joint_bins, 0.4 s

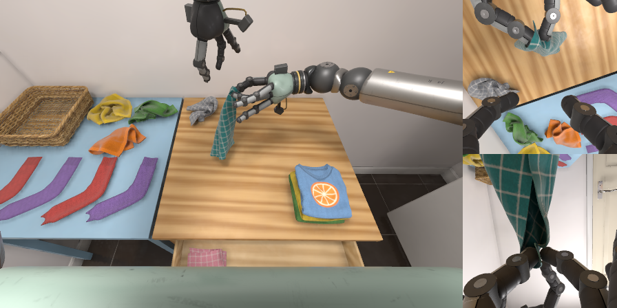R joints 94 49 -109 96 4 45 -8, 573 -19 1114, -5 99 -16, -100 -5 1, 0, tips 0 -10 146, 23 84 143, 0 8 148, -23 78 145. L joints 135 1 -129 70 -73 54 125, 594 47 1171, 0 0 -100, -89 45 0, 43, tips 0 32 145, 23 -103 129, 0 -29 147, -23 -102 129. Torso joints 728. Base. Head 0 54. Camera 129 -2 1444, 58 0 -82, 0 -100 0

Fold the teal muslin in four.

161 128 110 136 108 124 132 0 128 128 128 128 128 128 128 128 128 128 128 128 136 132 116 136 140 135 79 89 128 128 128 128 128 128 128 128 128 128 128 128 127 128 128 128 128 128
